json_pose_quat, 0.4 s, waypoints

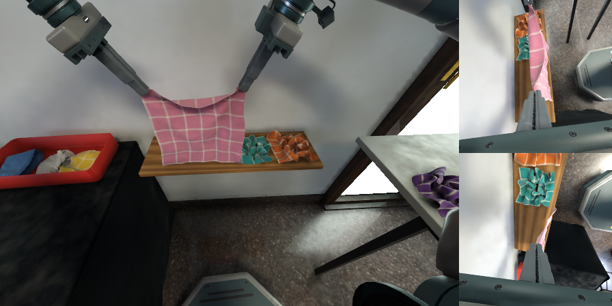R 568 -91 332, 18 40 -90, -98 6 -17, 2. L 576 179 330, 17 -40 -90, -98 -3 -17, 2. Base. Head -6 46. Camera 135 -7 524, 69 -7 -72, -10 -100 0
{"right": {"position": [0.568, -0.091, 0.332], "rotation": [0.213, -0.679, 0.698, 0.083], "gripper": 0.002}, "left": {"position": [0.576, 0.179, 0.330], "rotation": [0.084, 0.687, -0.692, 0.208], "gripper": 0.002}, "base": [0.000, 0.000, 0.000], "head": [-0.099, 0.799]}

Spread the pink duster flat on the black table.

{"right": {"position": [0.536, -0.136, 0.361], "rotation": [0.223, -0.672, 0.700, 0.089], "gripper": 0.000}, "left": {"position": [0.537, 0.134, 0.359], "rotation": [0.088, 0.702, -0.669, 0.225], "gripper": 0.004}}
